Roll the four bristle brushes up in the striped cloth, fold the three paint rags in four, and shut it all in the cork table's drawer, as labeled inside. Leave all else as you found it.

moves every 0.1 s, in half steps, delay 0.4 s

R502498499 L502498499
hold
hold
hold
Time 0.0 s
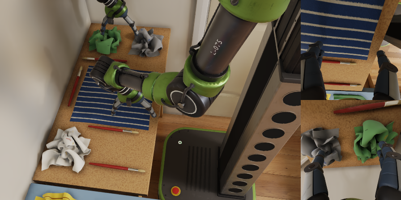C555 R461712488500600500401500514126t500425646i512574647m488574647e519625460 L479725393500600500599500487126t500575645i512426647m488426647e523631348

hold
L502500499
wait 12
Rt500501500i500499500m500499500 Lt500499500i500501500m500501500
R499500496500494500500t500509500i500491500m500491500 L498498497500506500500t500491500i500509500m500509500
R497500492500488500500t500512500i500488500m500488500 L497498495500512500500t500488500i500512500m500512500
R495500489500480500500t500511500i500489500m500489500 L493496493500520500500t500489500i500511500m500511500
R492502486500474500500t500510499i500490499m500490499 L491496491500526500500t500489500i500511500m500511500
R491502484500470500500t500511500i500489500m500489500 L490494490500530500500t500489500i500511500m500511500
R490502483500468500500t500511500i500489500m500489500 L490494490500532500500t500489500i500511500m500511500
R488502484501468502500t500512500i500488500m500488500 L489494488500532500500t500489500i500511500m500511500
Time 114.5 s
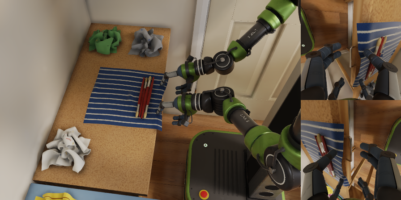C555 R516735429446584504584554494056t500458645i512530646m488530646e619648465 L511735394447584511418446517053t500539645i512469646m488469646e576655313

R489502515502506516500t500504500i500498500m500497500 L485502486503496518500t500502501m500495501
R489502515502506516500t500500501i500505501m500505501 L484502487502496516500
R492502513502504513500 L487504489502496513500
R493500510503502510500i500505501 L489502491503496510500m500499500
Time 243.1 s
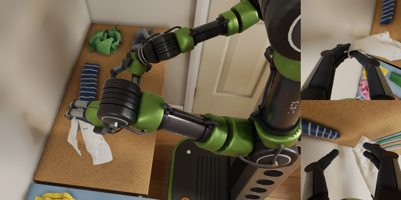C555 R467702399447567449569500428060t500461645i512537647m488538646e588643442 L449653348421548539552586498000t500505647i512494647m488494648e563646323

hold
hold
hold
hold
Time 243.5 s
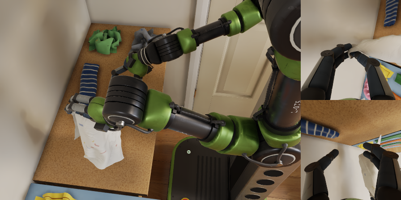C555 R468703399445564446570500428060t500461645i512537647m488538646e589642442 L450649348420544541547588498000t500505647i512494647m488494648e564645323

L500502500
hold
hold
hold
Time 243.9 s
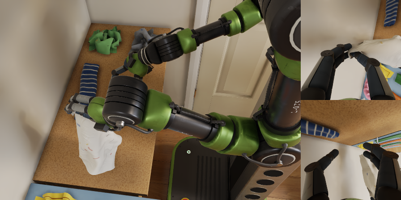C555 R468703399445564446570500428060t500461645i512537647m488538646e590642442 L450649348420544541547588498000t500505647i512494647m488494648e564645323

hold
hold
hold
hold
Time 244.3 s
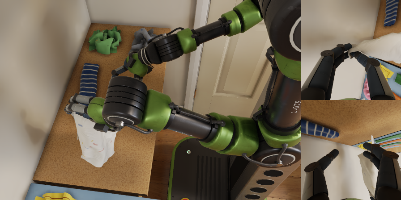C555 R468703399445564446570500428060t500461645i512537647m488538646e590642442 L450649348420544541547588498000t500505647i512494647m488494648e564645323

hold
hold
hold
hold
